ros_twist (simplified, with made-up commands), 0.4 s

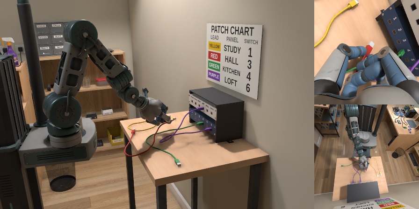R 493 32 914, 66 37 -65, 49 -87 0, 7, tips 0 -13 158, -14 0 130, 0 13 160, 23 0 97. Base. Camera 234 -1149 1372, 18 94 -30, 98 -20 -4

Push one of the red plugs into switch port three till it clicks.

twist: {linear: {x: 0.134, y: -0.035, z: 0.031}, angular: {x: 0.03, y: -0.06, z: -0.72}}
gripper: {position: 0.000}
thumb: {thumb_x: 0.000, thumb_y: 0.000, thumb_z: 0.000}
index: {index_x: 0.000, index_y: 0.000, index_z: 0.000}
middle: {middle_x: 0.000, middle_y: 0.000, middle_z: 0.000}
ring: {ring_x: 0.000, ring_y: 0.000, ring_z: 0.000}
cmd_vel: {linear: {x: 0.000, y: 0.000}, angular: {z: 0.000}}
